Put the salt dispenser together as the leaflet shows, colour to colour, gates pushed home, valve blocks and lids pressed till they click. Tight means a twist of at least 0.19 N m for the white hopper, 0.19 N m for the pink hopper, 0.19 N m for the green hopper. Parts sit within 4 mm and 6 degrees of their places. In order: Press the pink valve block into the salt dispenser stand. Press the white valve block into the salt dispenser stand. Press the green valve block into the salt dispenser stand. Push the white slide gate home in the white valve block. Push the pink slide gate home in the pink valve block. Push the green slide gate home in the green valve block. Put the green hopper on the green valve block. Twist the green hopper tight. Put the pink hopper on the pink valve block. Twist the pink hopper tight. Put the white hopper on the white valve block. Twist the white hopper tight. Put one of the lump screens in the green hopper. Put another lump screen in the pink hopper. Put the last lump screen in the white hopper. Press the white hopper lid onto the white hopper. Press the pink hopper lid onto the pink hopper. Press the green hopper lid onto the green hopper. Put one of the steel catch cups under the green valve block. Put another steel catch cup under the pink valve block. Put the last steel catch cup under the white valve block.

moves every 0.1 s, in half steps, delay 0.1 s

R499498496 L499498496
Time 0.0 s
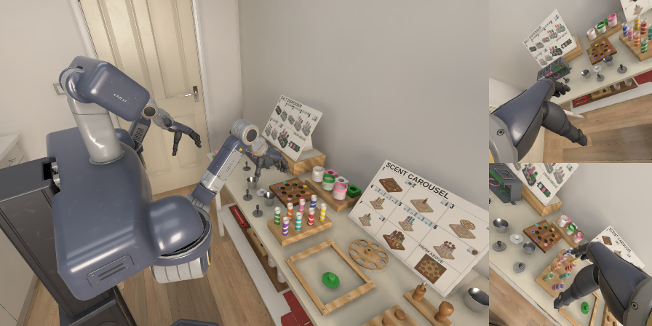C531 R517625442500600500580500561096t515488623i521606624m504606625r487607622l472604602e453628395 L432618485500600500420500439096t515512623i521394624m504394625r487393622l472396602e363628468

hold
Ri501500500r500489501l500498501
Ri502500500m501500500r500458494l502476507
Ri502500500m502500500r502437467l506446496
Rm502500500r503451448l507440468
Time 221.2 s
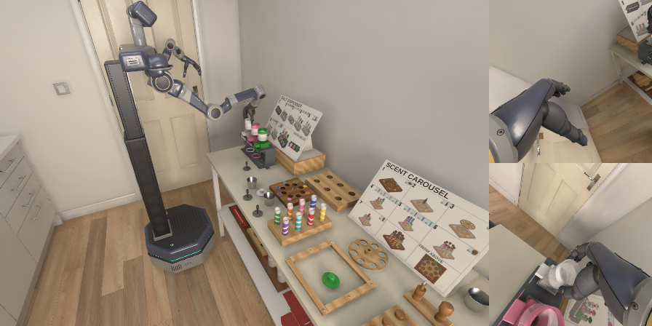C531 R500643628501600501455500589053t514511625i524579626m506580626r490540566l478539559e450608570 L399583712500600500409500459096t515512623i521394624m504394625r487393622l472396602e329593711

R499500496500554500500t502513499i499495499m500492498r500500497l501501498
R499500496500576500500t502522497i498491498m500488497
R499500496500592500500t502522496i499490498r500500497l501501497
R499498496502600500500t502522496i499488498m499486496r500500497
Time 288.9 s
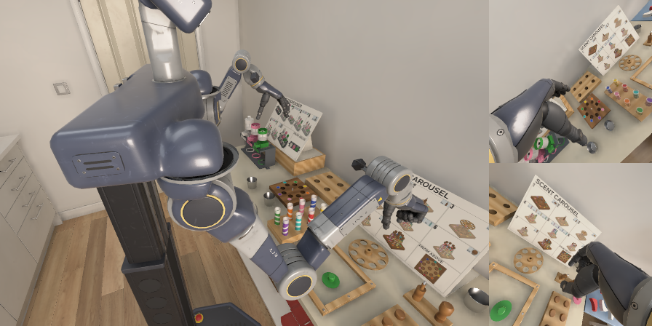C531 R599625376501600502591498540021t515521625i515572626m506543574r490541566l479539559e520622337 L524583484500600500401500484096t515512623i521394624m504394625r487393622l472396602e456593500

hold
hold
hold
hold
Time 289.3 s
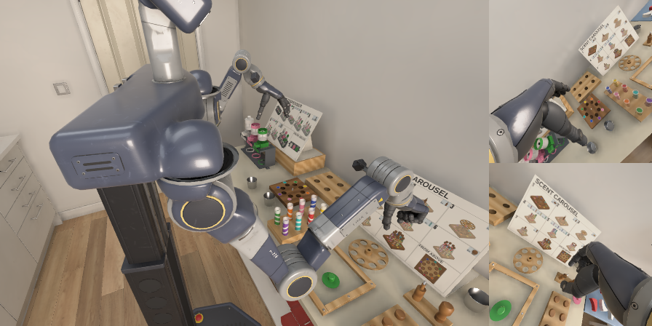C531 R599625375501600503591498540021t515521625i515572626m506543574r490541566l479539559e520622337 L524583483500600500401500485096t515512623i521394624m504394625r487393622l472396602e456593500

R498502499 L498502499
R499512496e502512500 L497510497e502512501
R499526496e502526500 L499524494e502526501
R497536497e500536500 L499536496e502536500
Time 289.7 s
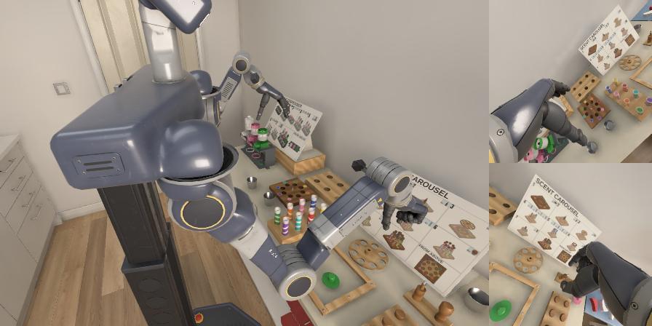C531 R599627376501600502591498540021t515521625i515572626m506543574r490541566l479539559e520625336 L524585483500600500401500484096t515512623i521394624m504394625r487393622l472396602e456596500

R498544499e496540501 L500546498e499546496
R500546498e498542500 L498546499e497546497
R498544499e500542500 L497542497e500542498
R497540497e502540500 L497538497e502540500
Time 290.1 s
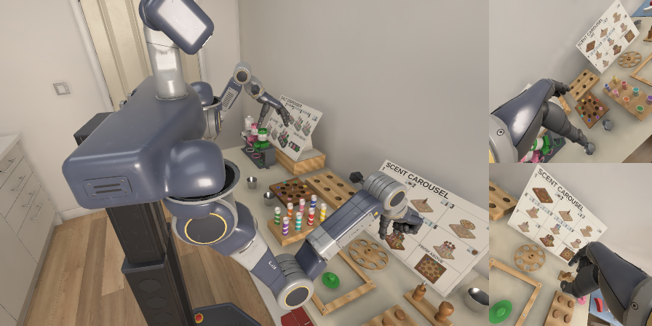C531 R600637376501600502591498540021t515521625i515572626m506543574r490541566l479539559e519634336 L524595483500600500401500484096t515512623i521394624m504394625r487393622l472396602e455606500

R497538497e502538500 L497538497e502540501
R500536498e502538501 L497538497e502538501
R500536498e502538501 L499536496e502538501
R498540499e500538500 L500538498e502538500
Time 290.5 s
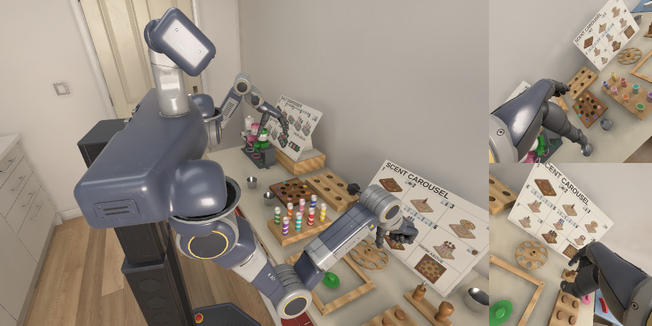C531 R599646376501600503591498540021t515521625i515572626m506543574r490541566l479539559e519643336 L524605483500600500401500484096t515512623i521394624m504394625r487393622l472396602e455615500

R497538497e500538500 L498536499e502538500
R497534497e502538500 L497534497e502536501
R498536499e502538500 L497536497e502538501
R500536498e504538501 L498536499e502538501
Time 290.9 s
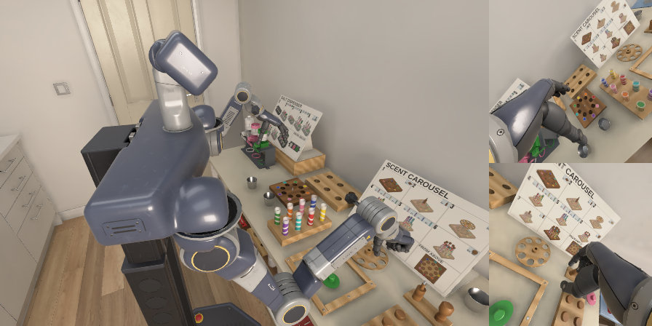C531 R599655376501600502591498540021t515521625i515572626m506543574r490541566l479539559e519652336 L524613483500600500401500484096t515512623i521394624m504394625r487393622l472396602e455624500

R500528498e509536502 L498528499e506530507
R498514499e507522502 L499514496e506516507
L499502496
hold
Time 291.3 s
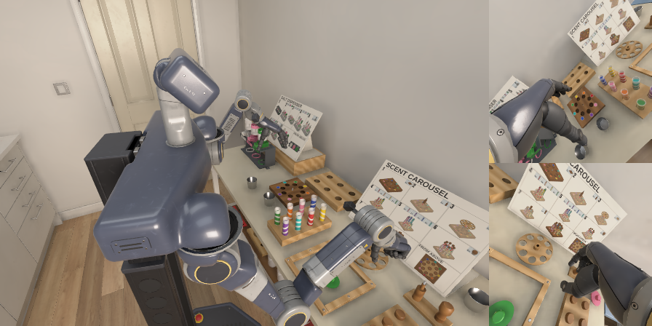C531 R599660376501600503591498540021t515521625i515572626m506543574r490541566l479539559e520657337 L524618483500600500401500485096t515512623i521394624m504394625r487393622l472396602e456627501

hold
hold
hold
R508502484
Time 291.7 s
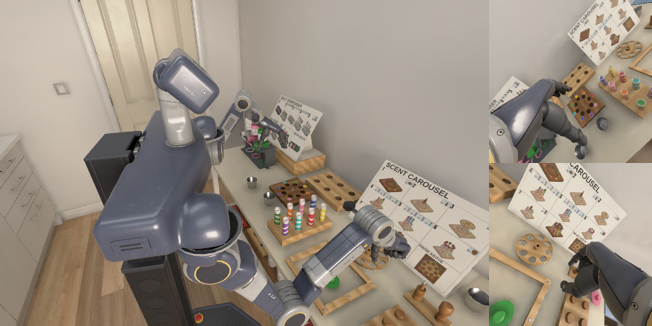C531 R599660376501600502591498540021t515521625i515572626m506543574r490541566l479539559e520657337 L524618483500600500401500485096t515512623i521394624m504394625r487393622l472396602e456628501

R517504469
R530506447500500500500
R542508428
R549510420500500500500
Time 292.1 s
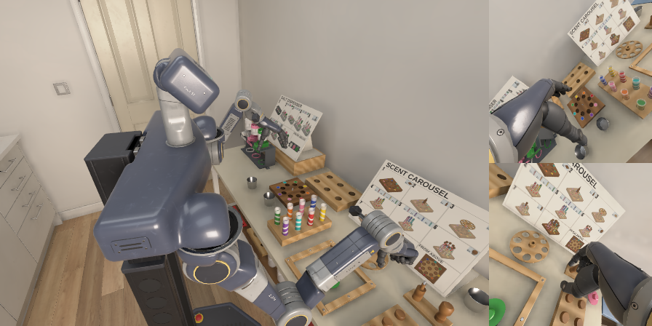C531 R605661367501600502591498540021t515521625i515572626m506543574r490541566l479539559e523655334 L524618483500600500401500484096t515512623i521394624m504394625r487393622l472396602e456628501

R550512418498500500500
R550512416
R550512416
R550512416
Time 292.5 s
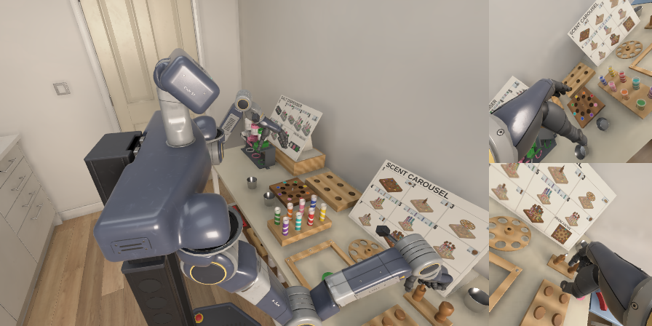C531 R617664349500600501591499541021t515521625i515572626m506543574r490541566l479539559e528651328 L524618483500600500401500485096t515512623i521394624m504394625r487393622l472396602e456628501

R548516418498500500500
R542536428
R535558440
R529572452
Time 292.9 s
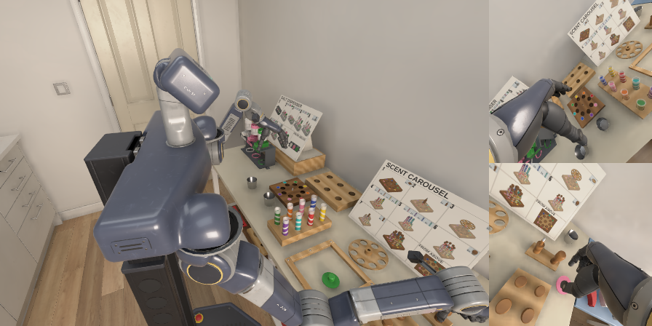C531 R627671333499600501591500541021t515521625i515572626m506543574r490541566l479539559e533646323 L524618483500600500401500484096t515512623i521394624m504394625r487393622l472396602e456628501

R523572459
R516558471
R510536481
R502516491
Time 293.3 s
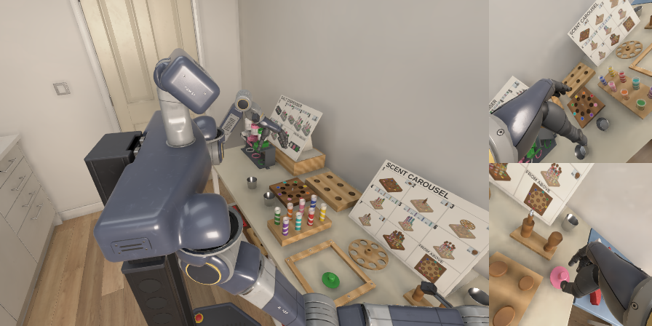C531 R632685325499600501591500541021t515521625i515572626m506543574r490541566l479539559e534644321 L524618483500600500401500484096t515512623i521394624m504394625r487393622l472396602e456628501

hold
hold
hold
hold
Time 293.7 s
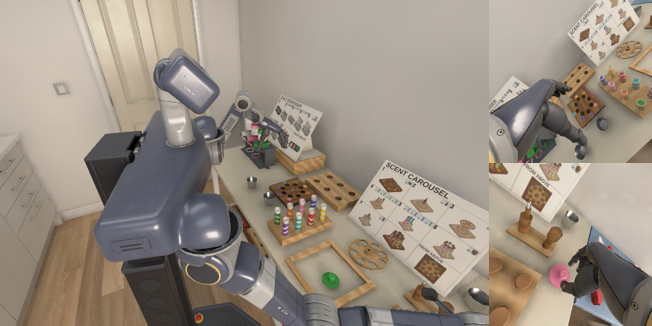C531 R633686325500600501591500541021t515521625i515572626m506543574r490541566l479539559e534645321 L524618483500600500401500484096t515512623i521394624m504394625r487393622l472396602e456628501

hold
R500498500
hold
R498498500
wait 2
R498514500498500500500
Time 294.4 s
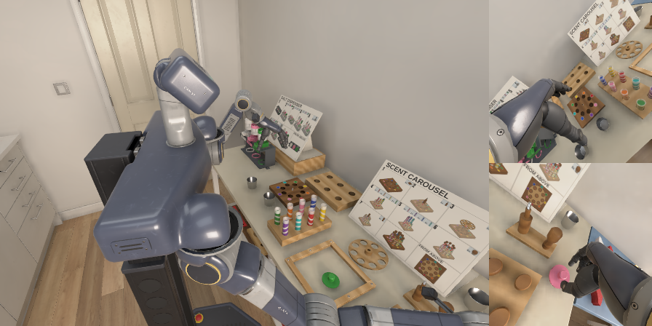C531 R633686325500600500591500541021t515521625i515572626m506543574r490541566l479539559e534645321 L524618483500600500401500485096t515512623i521394624m504394625r487393622l472396602e456628501

R498528500
R498532499
R498526499
R498514499
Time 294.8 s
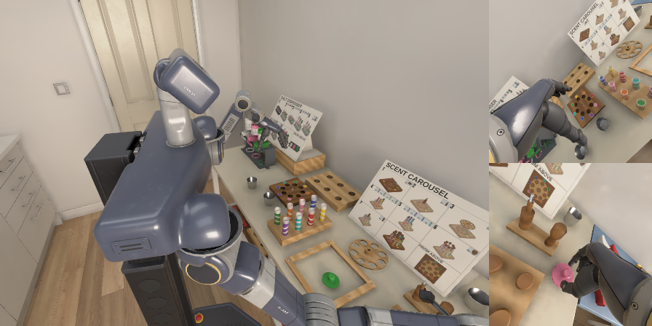C531 R633692325499600500591501541021t515521625i515572626m506543574r490541566l479539559e534645321 L524618483500600500401500484096t515512623i521394624m504394625r487393622l472396602e456628501

hold
hold
Rt500506500i500494500
hold
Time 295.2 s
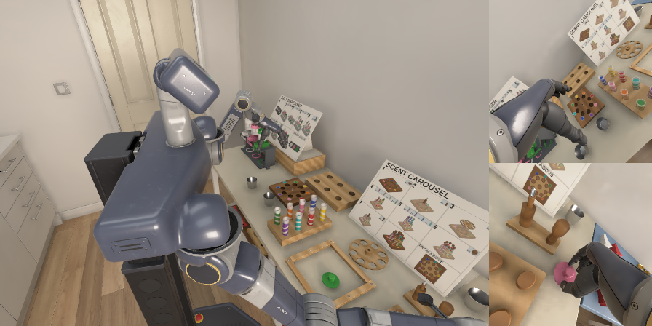C531 R633693325500600500591500541021t515522625i515572626m506543574r490541566l479539559e534645321 L524618483500600500401500484096t515512623i521394624m504394625r487393622l472396602e456628501

Rt500506500i500493500
Rt500505500i500493500
Rt501500500i500493500
Ri501492499
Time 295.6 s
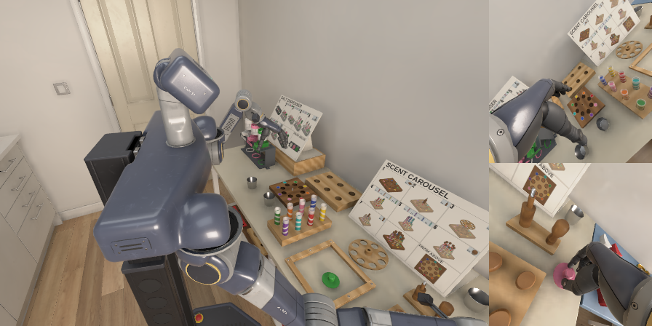C531 R633693325500600500591500541012t515527625i515565626m506543574r490541566l479539559e534645321 L524618483500600500401500485096t515512623i521394624m504394625r487393622l472396602e456628501

Rt500499499i501492499
Ri501493500
Rt500505499i500497499
Rt501513498i501492497m500500498r500500498l500500499
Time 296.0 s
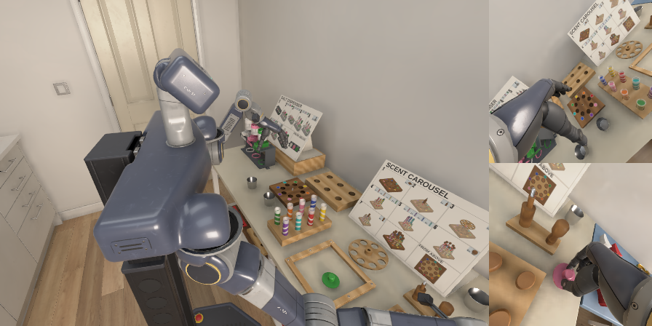C531 R633693325500600500591500541011t515525624i516559626m506543574r490541566l479539559e534645321 L524618483500600500401500485096t515512623i521394624m504394625r487393622l472396602e456628501

Rt502520495i503486494m501500497r500500497l500500497
Rt502520495i503484494
R498492500t502520494i503483493m500500497r500500497l501500497
R498474500m500500497r500500497
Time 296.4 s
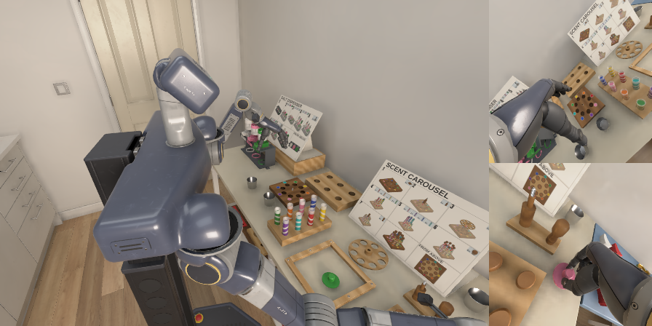C531 R633693325500600500591500541008t515528624i516559626m507543571r490540563l479539557e534645321 L524618483500600500401500485096t515512623i521394624m504394625r487393622l472396602e456628501

R499448504m500500497l501501498
R497420515t502518495m500500497r500500497l500500498
R494404524
R494400528m500500497r499500497l500500498
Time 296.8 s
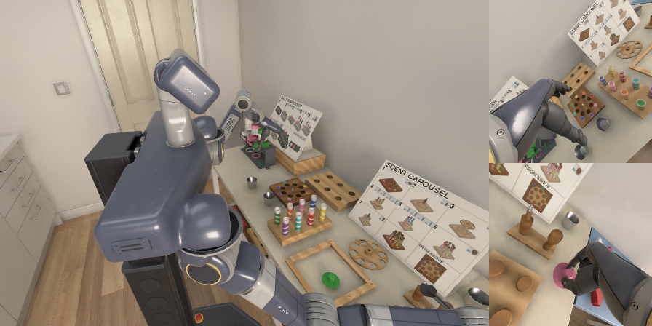C531 R632680327500600500591500541008t515528624i516559626m507544568r491540560l479540554e535644322 L524618483500600500401500485096t515512623i521394624m504394625r487393622l472396602e456628501

R492406537
R490414554m500500497r500501498l500501498
R488430571
R487448583
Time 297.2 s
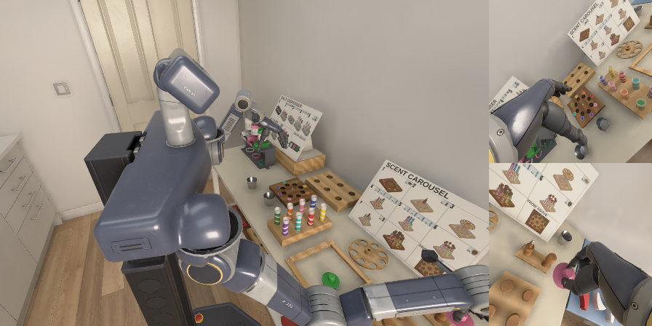C531 R631660338500600499591500541008t515528624i516559625m507544564r490541557l479540552e538640326 L524618483500600500401500484096t515512623i521394624m504394625r487393622l472396602e456628501

R485460592m500501499r499501499l500501499
R484462594
R485460592
R485462590r500502499
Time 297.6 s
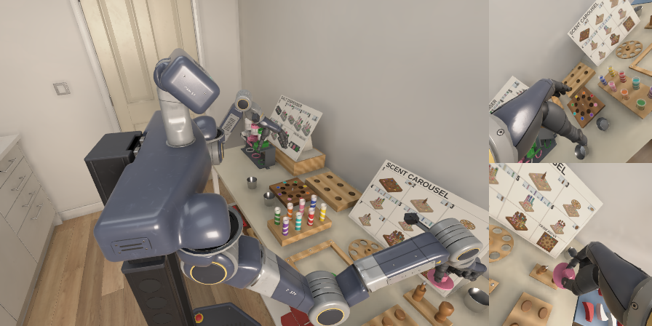C531 R628651358500600499591500541009t515528624i516559625m507545563r490542556l478542551e540638334 L524618483500600500401500484096t515512623i521394624m504394625r487393622l472396602e456628501

R488468577
R490476554
R493486529
R496494509502500500500
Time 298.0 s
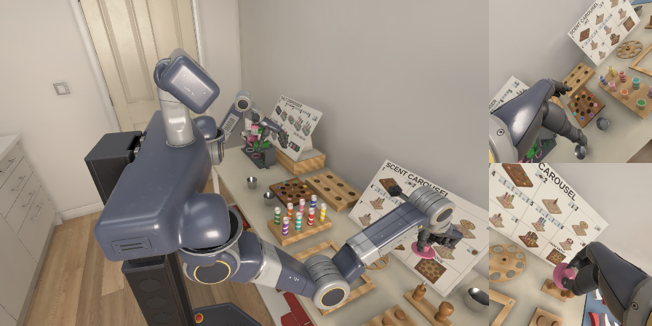C531 R625645374500600499591501541009t515528624i516559625m507545563r490543556l478542550e541635340 L524618483500600500401500484096t515512623i521394624m504394625r487393622l472396602e456628501

hold
hold
L498498499
hold
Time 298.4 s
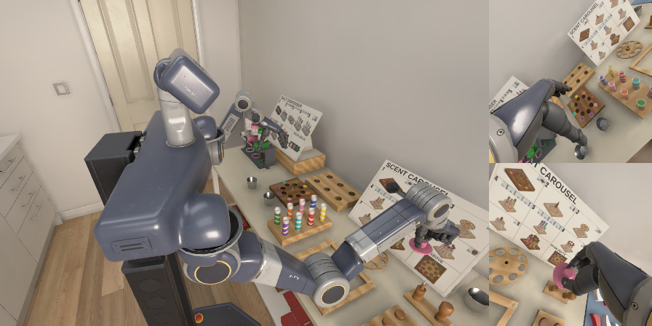C531 R625644374500600500591500540009t515528624i516559625m507545563r490543556l478542550e541635340 L524618483500600500401500485096t515512623i521394624m504394625r487393622l472396602e456628501

hold
hold
hold
B500502501
B499507504
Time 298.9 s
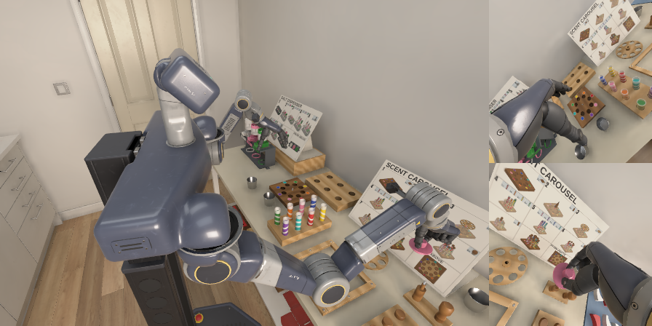C531 R625644374500600500591500541009t515528624i516559625m507545563r490543556l478542550e541635340 L524618483500600500401500484096t515512623i521394624m504394625r487393622l472396602e455628501

R498498499 B498514508
B497521512
B496528517
B495534521
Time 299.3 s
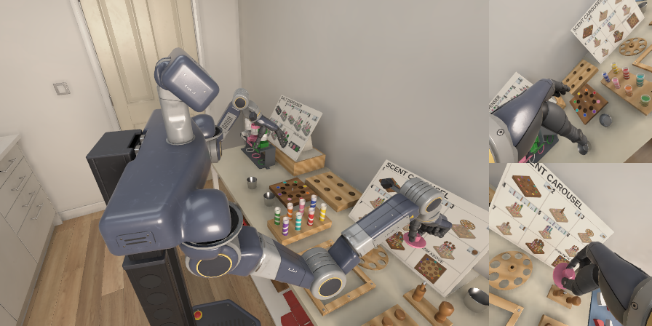C531 R623644385500600501590500543009t515528624i516559625m507545563r490543556l478542550e540635352 L519618491500600500402500482096t515512623i521394624m504394625r487393622l472396602e448628509

B495540524
Rt503519495 B494546527
B492551530
B491555533
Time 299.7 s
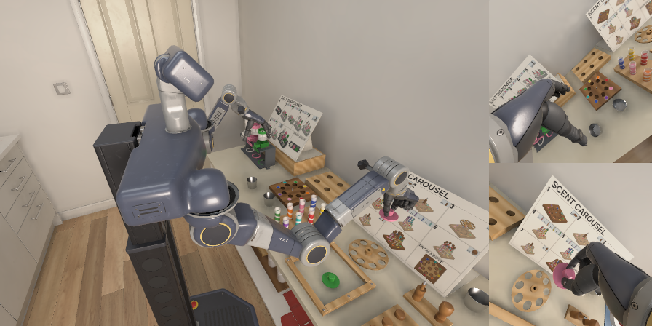C531 R617645417500600500586500550009t516528625i516559625m507545563r490543556l478542550e536635379 L504618515500600500403500474096t515512623i521394624m504394625r487393622l472396602e431628528

B491558535
B491560536
B491562537
B490563538
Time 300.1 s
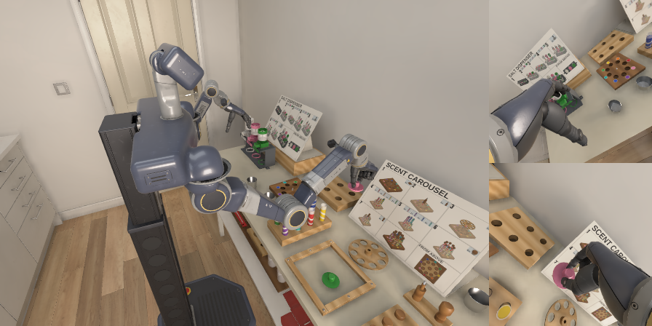C531 R602644461500600500581500559009t516528625i516559626m507545563r490543556l478542550e526635414 L480618545500600500407500464096t515512623i521394624m504394625r487393622l472396602e406628550

B490563538
B490563537
B491561536
B491559535
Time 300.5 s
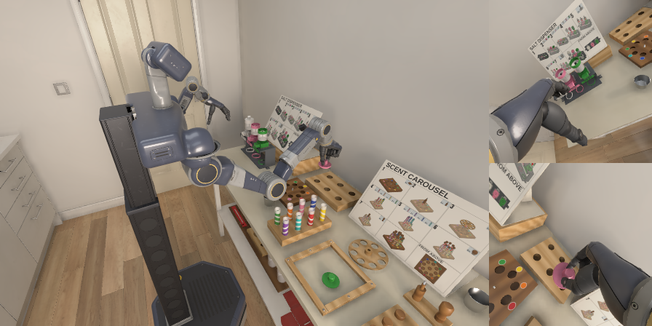C531 R582644505500600500573500568009t516528625i516559626m507545563r490543556l478542550e513635449 L451618575500600500412500453096t515512623i521394624m504394625r487393622l472396602e377628571

B491555533
B492551531
B493547528
B494542525
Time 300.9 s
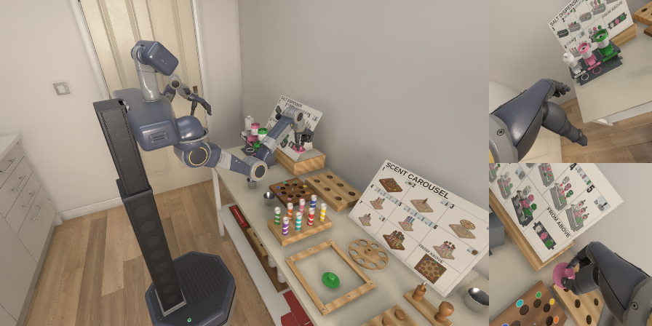C531 R561644540500600500566500575009t516528625i516559626m507545563r490543556l478542550e498635477 L423618597500600500417500444096t515512623i521394624m504394625r487393622l472396602e351627585

B495536521
B496529518
B497523514
B498516510
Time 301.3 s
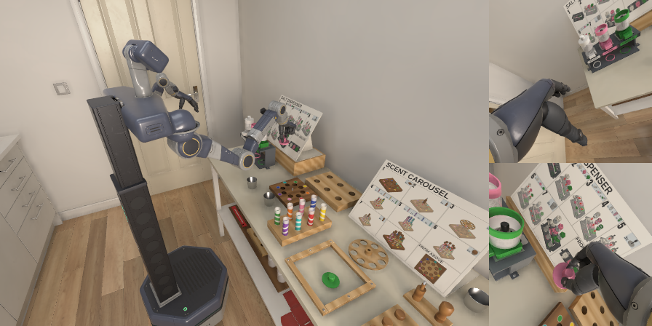C531 R546644562500600500561500579009t516528625i516559626m507545563r490543556l478542550e488635492 L405618609500600499421500439096t515512623i521394624m504394625r487393622l472396602e336627592

B499508505
hold
hold
hold
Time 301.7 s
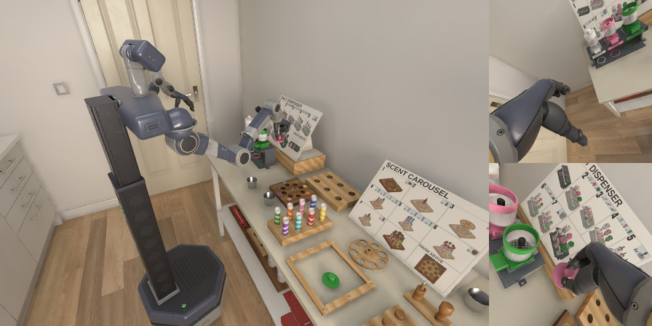C531 R543644566500600500560500580009t516528625i516559626m507545563r490543556l478542550e487635495 L401618611500600500421500438096t515512623i521394624m504394625r487393622l472396602e333627593

hold
hold
hold
hold
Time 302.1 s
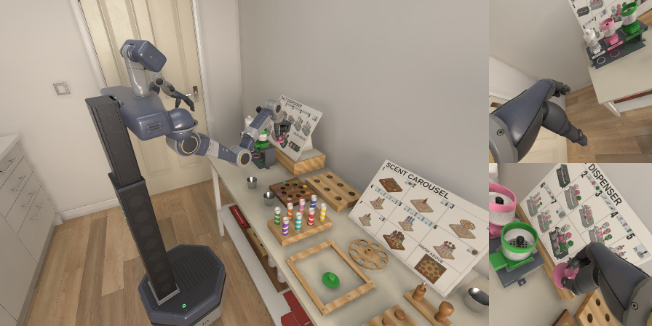C531 R543644566500600500560500580009t516528625i516559626m507545563r490543556l478542550e487635495 L401618611500600500421500438096t515512623i521394624m504394625r487393622l472396602e333628593

hold
R495486503
R487470513
R476450527
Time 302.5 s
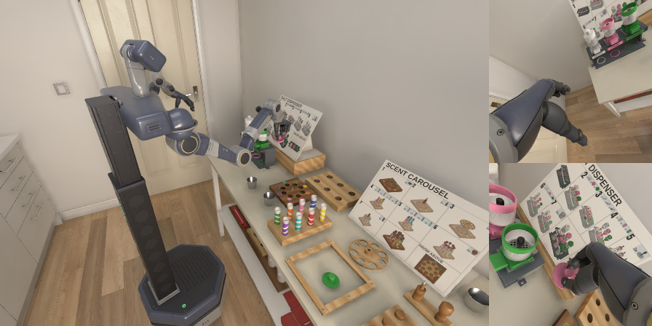C531 R542642567500600500560500580009t516528625i516559626m507545563r490543556l478542550e487633496 L402618611500600500421500438096t515512623i521394624m504394625r487393622l472396602e333628593

R468436537
R460436547
R452448555
R446470565
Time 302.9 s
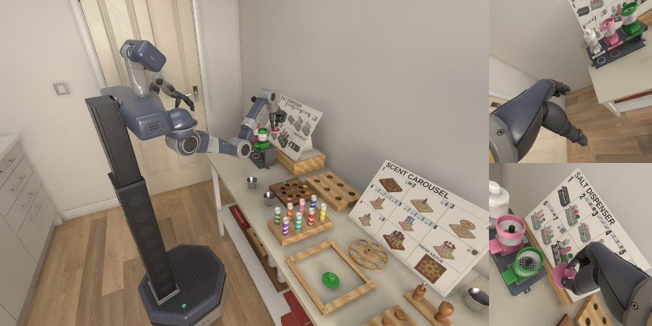C531 R535630576500600500560500580009t516528625i516559626m507545563r490543556l478542550e486624504 L401618611500600500421500438096t515512623i521394624m504394625r487393622l472396602e333628593

R443492571500498500500
R441504572
R441510570
R441514570502500500500
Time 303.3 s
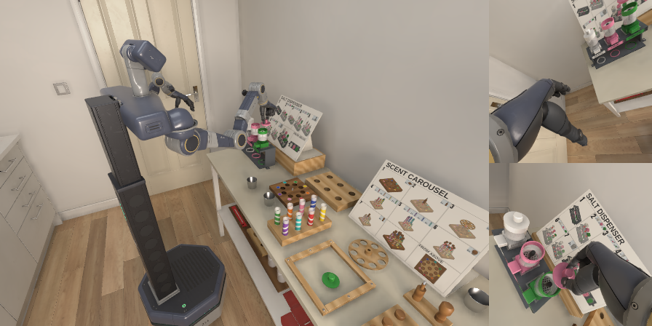C531 R522628592500600499559501581009t516528625i516559626m507545563r490543556l478542550e480619513 L401618611500600500421500438096t515512623i521394624m504394625r487393622l472396602e333628593

R446516565
R460512547
R474508529
R488502511
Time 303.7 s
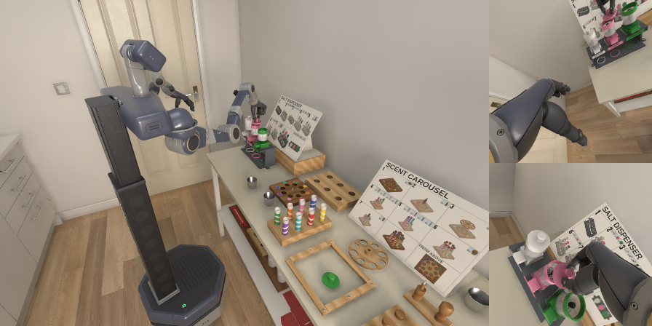C531 R511632605500600500559501581009t516528625i516559626m507545563r490543556l478542550e474615518 L401618611500600500421500438096t515512623i521394624m504394625r487393622l472396602e333627593

hold
hold
hold
R500504498
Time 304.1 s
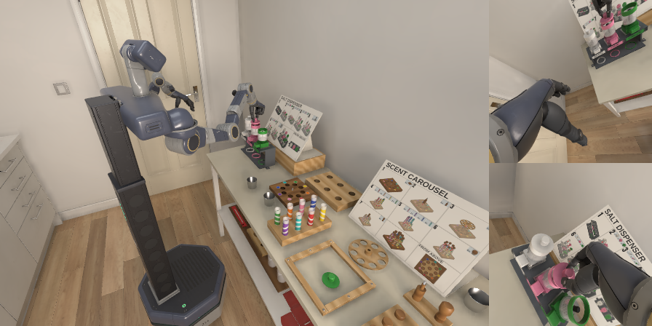C531 R511632606500600500559500581009t516528625i516559626m507545563r490543556l478542550e474615518 L402618611500600500421500438096t515512623i521394624m504394625r487393622l472396602e333627593

R502508500500498500500
R502512500
R501512498500500500500
R501514496
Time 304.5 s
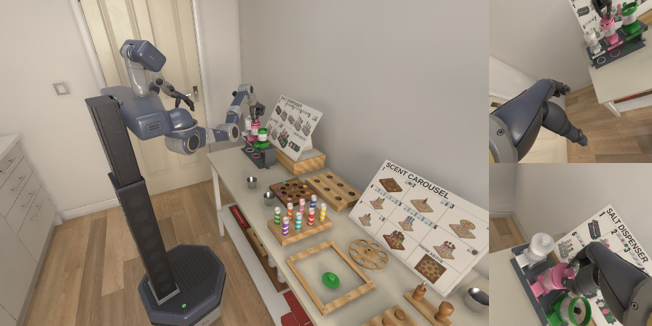C531 R511634607500600500558500581009t516528625i516559626m507545563r490543556l478542550e474616518 L401618611500600500421500438096t515512623i521394624m504394625r487393622l472396602e333628593

R499516496
R499516496
R499518496
hold
